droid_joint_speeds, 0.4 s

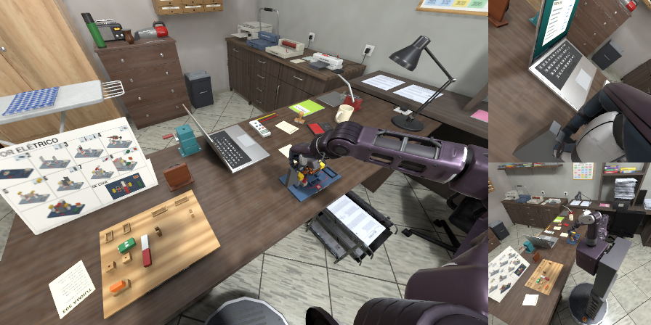R joints 99 77 -107 117 71 -48 29, 470 -267 198, 0 1 -100, 94 33 0, 1, tips 12 30 105, 13 48 106, 5 38 53, -8 34 48, -18 34 44. Torso joints 667. Base. Head -13 46. Camera 130 -21 620, 68 -15 -72, -22 -98 0

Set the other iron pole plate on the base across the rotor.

[-0.06, 0.15, 0.12, -0.74, 0.79, 0.04, -1.20, 0.99, 0.000, 0.000, 0.000, 0.000, 0.000, 0.000, 0.000, 0.000, 0.000, 0.000, 0.000, 0.000, 0.000, 0.000, 0.000, 0.000, 0.000, 0.000, 0.000, 0.00, 0.00]
